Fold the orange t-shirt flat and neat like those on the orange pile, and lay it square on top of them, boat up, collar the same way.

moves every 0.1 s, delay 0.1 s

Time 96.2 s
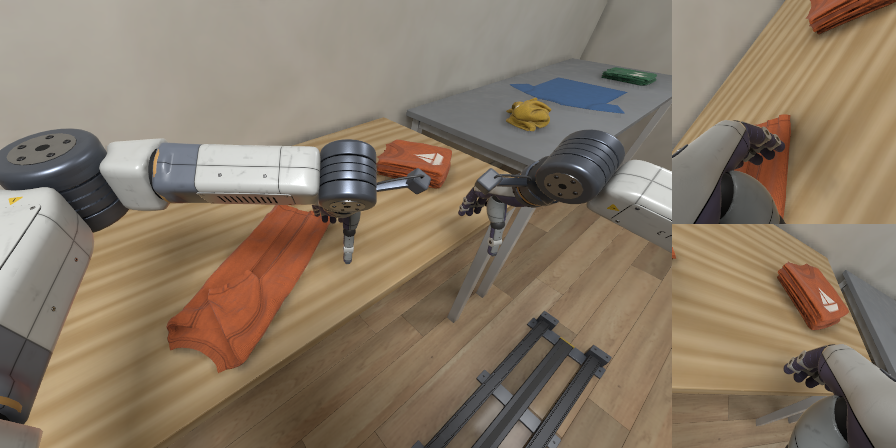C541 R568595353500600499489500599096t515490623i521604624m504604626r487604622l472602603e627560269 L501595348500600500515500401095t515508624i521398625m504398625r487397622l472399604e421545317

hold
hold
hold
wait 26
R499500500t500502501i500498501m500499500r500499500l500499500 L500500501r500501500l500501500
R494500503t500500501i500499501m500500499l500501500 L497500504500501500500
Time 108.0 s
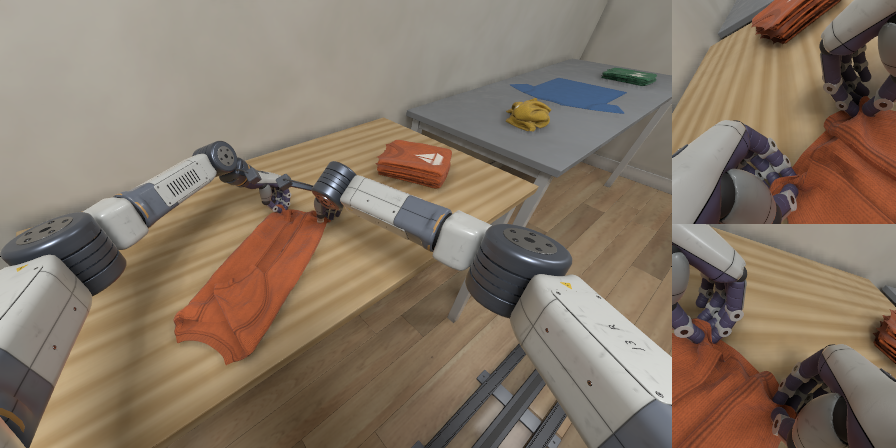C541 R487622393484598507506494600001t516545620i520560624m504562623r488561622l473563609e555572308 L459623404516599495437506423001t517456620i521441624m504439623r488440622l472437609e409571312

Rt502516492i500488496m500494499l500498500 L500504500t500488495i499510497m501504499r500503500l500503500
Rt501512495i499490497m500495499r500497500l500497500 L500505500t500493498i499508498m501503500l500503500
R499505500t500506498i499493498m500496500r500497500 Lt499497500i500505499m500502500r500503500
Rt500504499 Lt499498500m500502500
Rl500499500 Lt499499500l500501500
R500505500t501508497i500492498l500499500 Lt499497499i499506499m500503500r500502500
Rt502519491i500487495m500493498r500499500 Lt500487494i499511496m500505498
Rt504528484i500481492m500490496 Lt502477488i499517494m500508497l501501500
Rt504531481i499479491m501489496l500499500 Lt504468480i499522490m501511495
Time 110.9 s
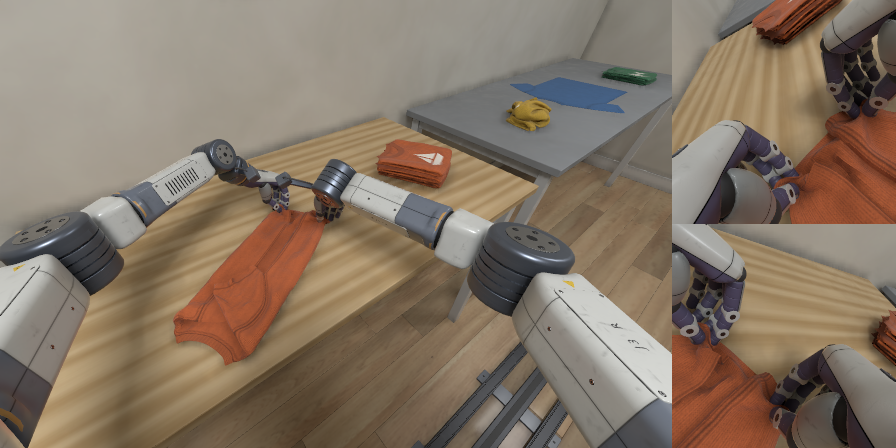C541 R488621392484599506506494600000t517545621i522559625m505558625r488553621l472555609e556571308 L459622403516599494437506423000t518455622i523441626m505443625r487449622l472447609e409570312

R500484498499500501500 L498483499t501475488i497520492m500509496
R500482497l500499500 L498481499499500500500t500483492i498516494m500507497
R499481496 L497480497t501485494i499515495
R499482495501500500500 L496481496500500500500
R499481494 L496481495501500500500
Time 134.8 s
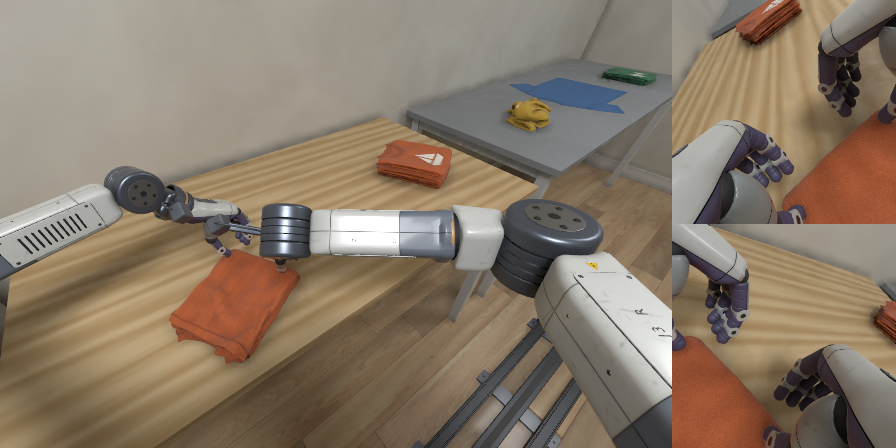C541 R471612348484598506506495600031t515524624i521570625m504571625r488571622l473574609e560563309 L443613359515599492437504423032t515476624i521429625m504429625r488429622l473426609e370566279

R500502499 L500502500
R500503499 L500503500
R500505499 L501504500
R500506499 L501505499
R500506499 L500506499501500499500
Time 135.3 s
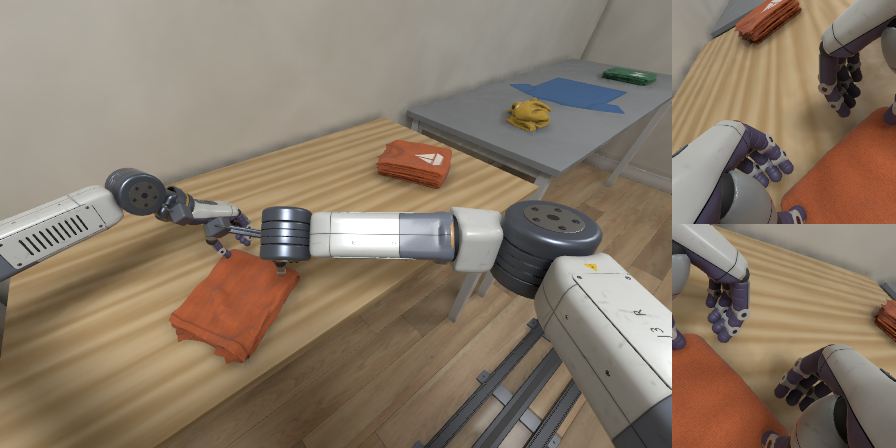C541 R471614348484598506506495600033t515523624i521571625m504571625r488571622l473574609e560564309 L443614359515599492437504422032t515476624i521429625m504429625r488429622l473426609e371567279

R499505499 L500505500e499498499
R499505499 L500505500
R500506499 L500505500
R500506499 L500506499
R500505499 L500505499
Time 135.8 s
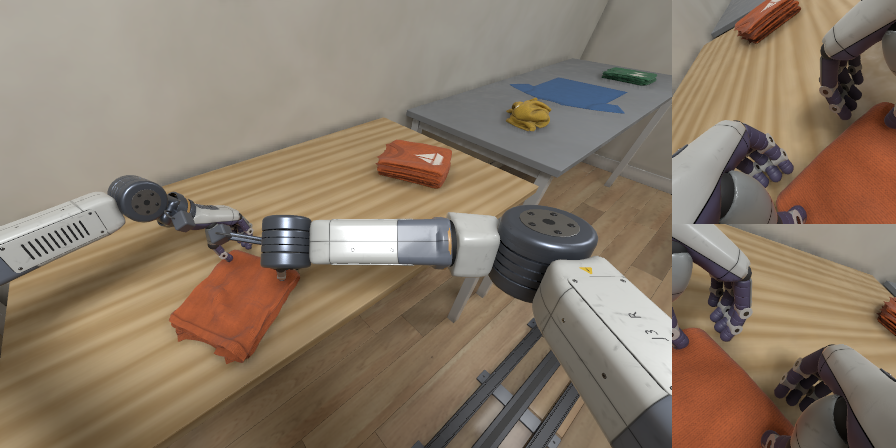C541 R471617347484598506506495600033t515523624i521571625m504571625r488571622l473574609e560566309 L443617359516598493437505423032t515476624i521429625m504429625r488429622l473426609e370567278

R499505499 L501505499
R499506499 L501505500501500500500
R500506499 L501506500
R500505499 L500505500
R500504499 L500504499
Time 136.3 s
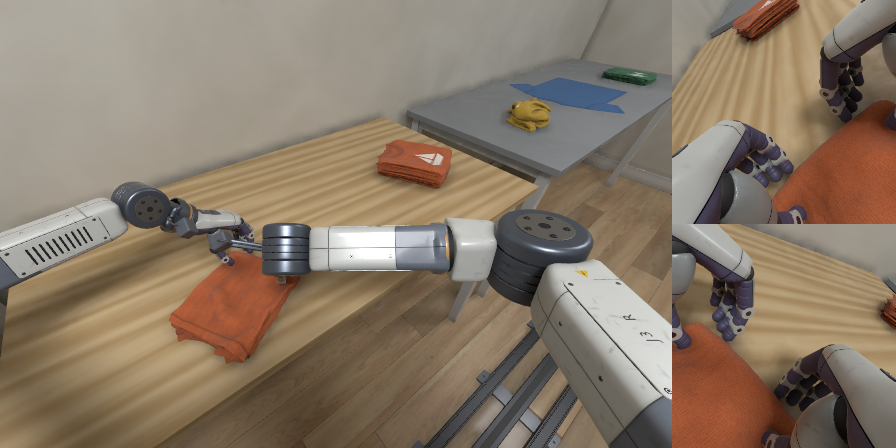C541 R470620347484598506506495600033t515523624i521571625m504571625r488571622l473574609e560567309 L443620359516598494437506423033t515477624i521429625m504429625r488429622l473426609e370567278

Re500506499 Lt500501500
R500501500500500499500 Lt500501501
hold
hold
Rt499499500
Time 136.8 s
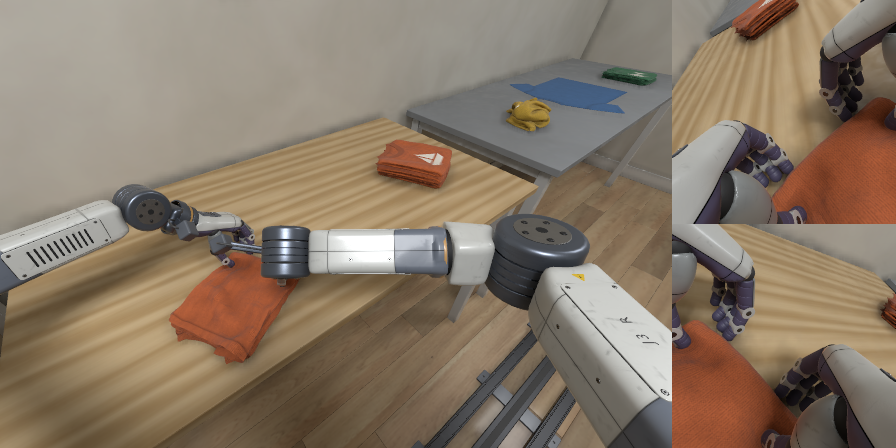C541 R470621347484599506506495600032t515524624i521571625m504571625r488571622l473574609e559568309 L443620358516599494437505423033t515477625i521429625m504429625r488429622l473426609e370567278

hold
R500502500 L500502501
Rt499498501 L500503500t499502500
R500503501 L500503500
hold
L500503500
R499503500 L500504500
hold
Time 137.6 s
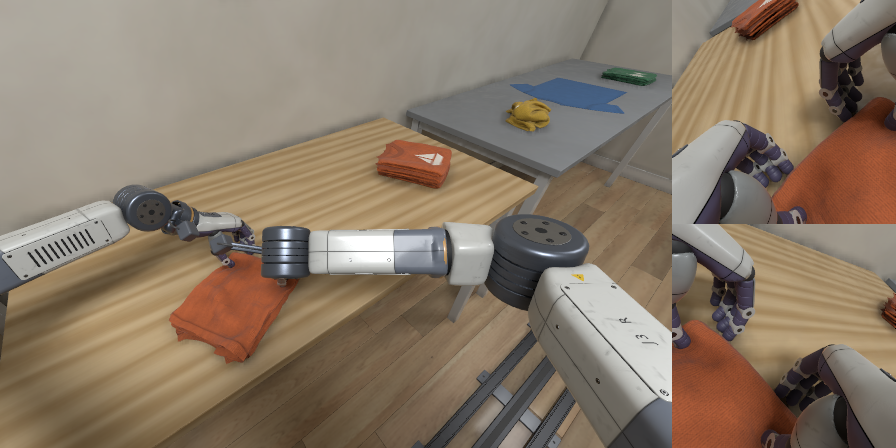C541 R470621347484599506506495600032t515523625i521571625m504571625r488571622l473574609e559569309 L443621359516599494437505423033t515477624i521429625m504429625r488429622l473426609e370568278

R500504500t499500500r500497500l500496500 Lt501500500r500503500l500503500
Rt501509498i500496499m500498500r500495500l500494500 Lt501489498i500505499m500502500r500505500l500506500
Rt501517496i500491498m500496499 L500504500t502477494i500511498m500506499l500505500
R500503501t502521494i500489498m500495499r500497500 Lt503469490i499515496m500508498r500503500
Rt501515496m500496499r500498500l500498500 L500503501t502479492m500507498r500503500l500503500
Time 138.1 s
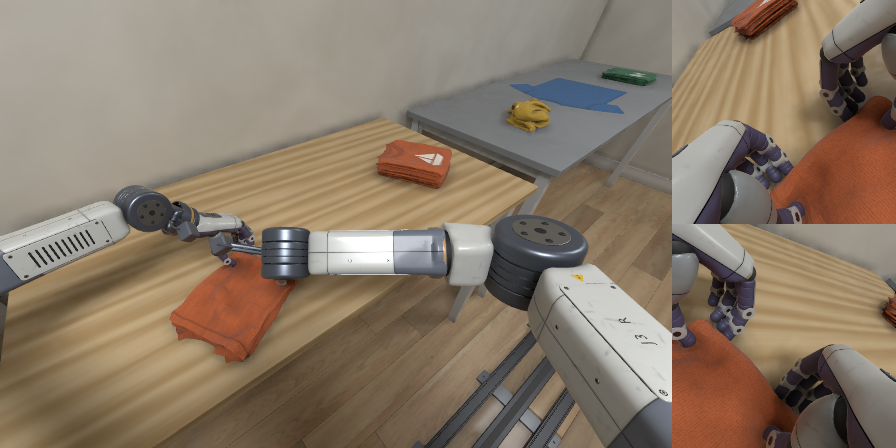C541 R470621347484599506506495600018t516534623i521565624m504568624r488566622l473568609e559569309 L443621358516599494437505423014t516463622i521436624m504433625r488433622l472432609e370568279

R500502501t500504499i500497500r500497500l500497500 L500502501t500495498i500505499m500504499r500504500l500504500
R500502500t499497501i500499500m500499500r500497500l500497500 L500502501t500502501i500503500m500502500r500504500l500504500
R500502500t499495502i499500500r500497500l500497500 L500502500t499504502i500502500r500504500l500503500
R499503501t499494503m500500501r500497500 L500503500t499506503i500501501m500500501l500502500
Rt499493503i500501501 Lt499506503i500500501l500502500
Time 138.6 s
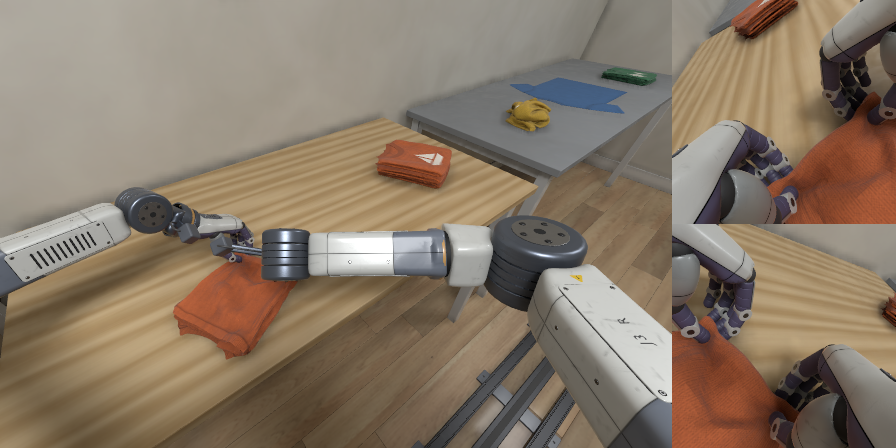C541 R470622347484599506506495600010t516540621i521563624m504566624r488563622l472564609e559569309 L443622358516598494437506423007t516459620i521438624m504436624r488438622l472436609e370568278

Rl500499500 L500504500t499507503r500502500
Rr500499500l500498500 Lm500501500l500502500
R500504500m500499500r500498500 Lr500502500
Rt499494502 Lt499507502
Rr500499500
Rt499492502r500501500l500501500 Lt499508502i500499500r500499500l500498500
Rt498490502i500501500m500501500r500505500l500505500 Lt499511503i500498500m500498500r500495500l500495500
Rt498489502i500502500r500507500l500507500 Lt499512503i500497500m500497500r500492500l500492500
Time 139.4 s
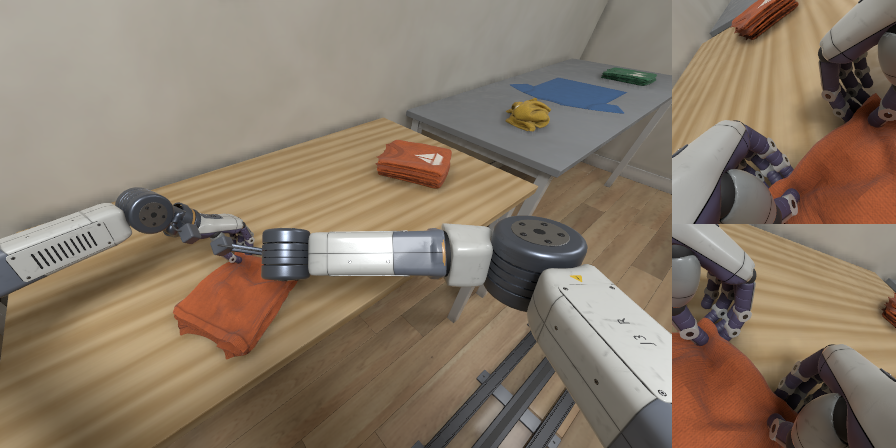C541 R470622347484599506506495600012t517538622i521564625m504565625r488561622l472562609e559569309 L443622359516599494437506423010t516461622i521437625m504436625r488440622l472438609e370568279

Rt498488502 L499505499t499513503i500497500
Rt498488502m500501500 Lt499514503
Rt498493502i500499500r500497500l500497500 Lt498513503i500501500m500502500r500501500l500501500
R499504499r500495500l500495500 L499505499t498513503
Rt499504500i500495499m500498500r500495500l500495500 Lt499503501m500501500r500505499l500505500
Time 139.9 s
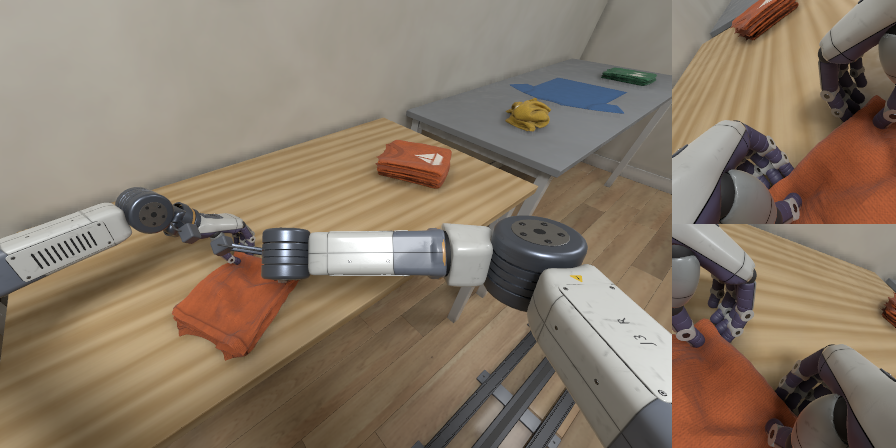C541 R470622347484599506506495600017t516534623i521566625m504567625r488565622l472567609e559569309 L444622359516599494437506423017t516466623i521434625m504434625r488434622l472432609e370568279

Rt500511497i500492498m500495499 L498505499t500494499i500505499m500501500r500505500
Rt502519493i499488496m500493498r500498500l500498500 Lt501487496i500508498m500503499l500504500
R500503501t503524489i499486495m500492497r500498500l500498500 Lt502478492i500513496m500506498r500502500
Rt503525488i499484494m500492497r500497500l500498500 Lt503472486i499516493m500509496r500502500
R500503502t503527486i500482493m500492497l500498500 Lt503470483i499519492m500509496l500502500
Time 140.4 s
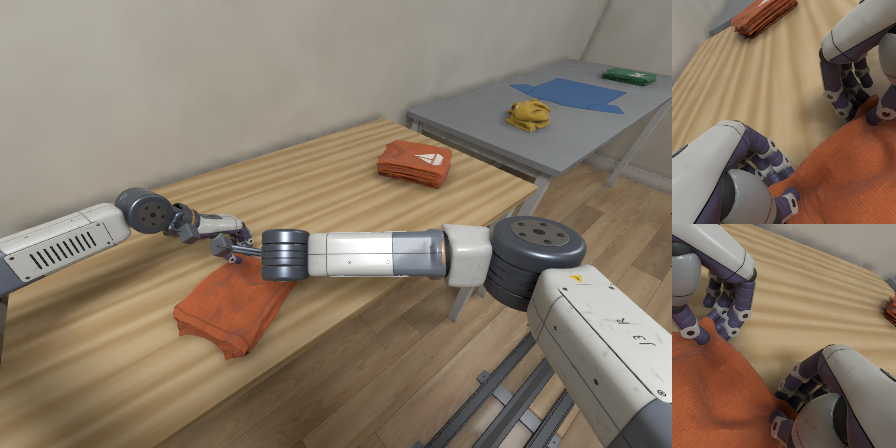C541 R470622347484599506506495600003t516542621i520561624m504561624r488561622l472562609e559569309 L443622358516599494437506423004t517457621i521439624m504438624r488439622l472437609e370568279

Rt503526486r500498500l500498500 Lt503473485i499518493r500502500
R500503501t502523488i499482493r500498500l500498500 L500504501t503476487i500517493m501507497r500502500
Rt501518491i498485495m501493498r500497500l500498500 Lt502479489i500516494m501507498r500502500l501502500
Rt500513494i498487496m501495499 Lt501483493i500514496m501506499r500503499
R500504501t501515494i499486496m500494499l500499500 Lt501481491i500516495
Rt501519491i499484494m500493497l500499500 L500505500t502477488i499518493m500508497l500501500
Rt502524488i499481493m500491497r500498499l500499500 L500505500t503472484i499521492m500510496r500502500l500502500
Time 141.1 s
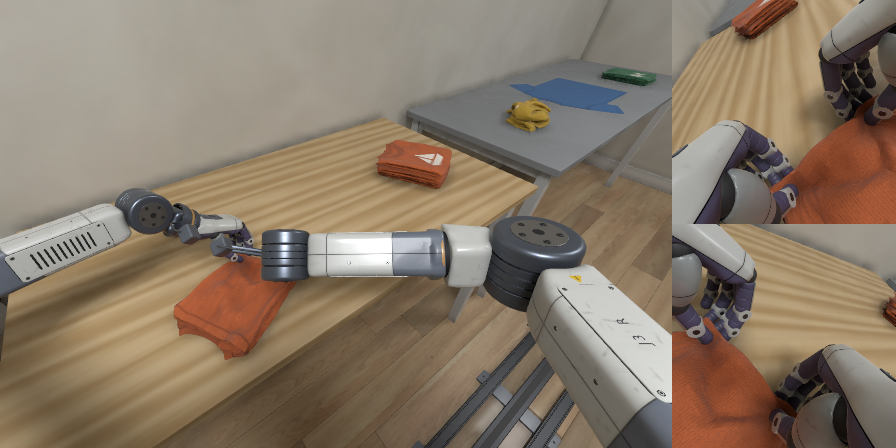C541 R470622347484599506506494600002t517543621i521561625m504560625r488557622l472558609e559569309 L443622359516599494437506423002t517456621i521439625m505439625r488442621l473440609e370568279

Rt504531481i499476490m501489495l500498500 Lt504468480i498524490m500511495
Rt504533480i499475489m501488495 Lt504467479i499525489m500511495
Rt505534479 Lt503466479m500512495r500502500
Ri502474488r500499500 Lt501466478i491523490l500501500
Ri501473488m500488495r500498500l500499500 Li496526488m501512495r500502500
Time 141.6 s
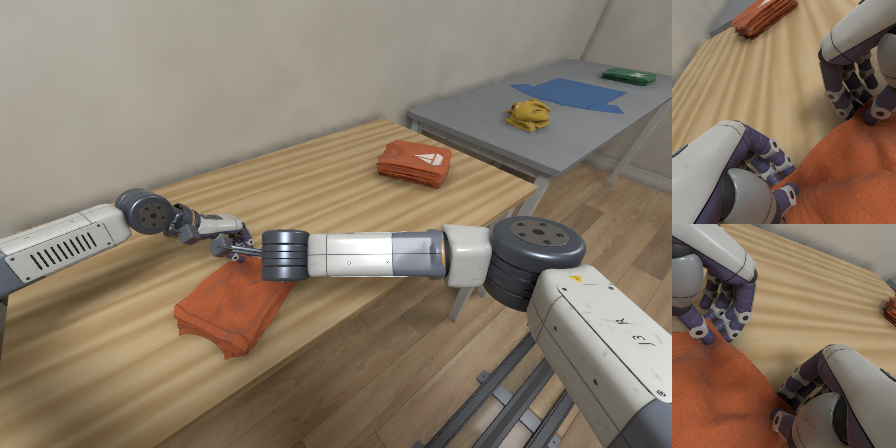C541 R470622347484599506506495600001t517544621i519561626m504560625r487556622l472557609e559569309 L443622359516599494437506423001t518455621i523438626m503440625r487444622l473442609e370568279

Rt505534478m500487494 Lt504466478l500501500
Li493526489m501513495
hold
Li495527488l500501500
Lt504466478i497528487m501513494r500502500
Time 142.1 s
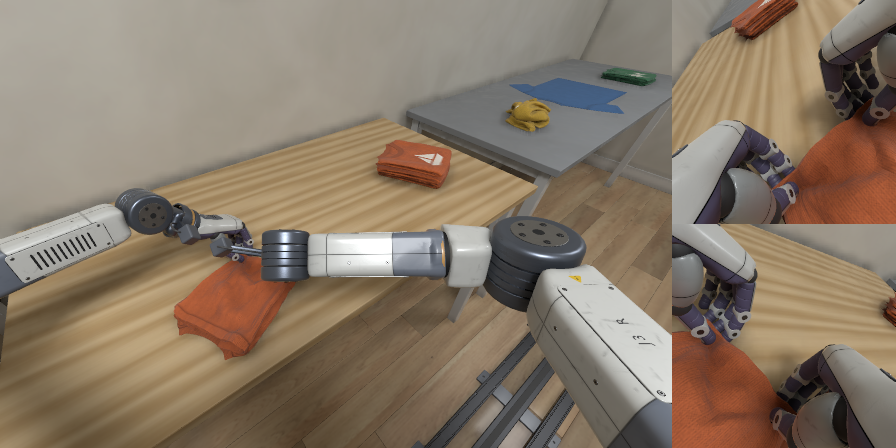C541 R470622347484599506506495600001t517545621i519562626m503559625r487555622l472556609e559569309 L443622359516598495437506423000t518454621i523438626m503441625r487445622l473444609e370568279

Ll500501500
Rr500498500
Ll500501500
hold
hold
Ri500472487
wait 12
R500501501 L499503501
R500499501 L499500501
R500496501 L498497500
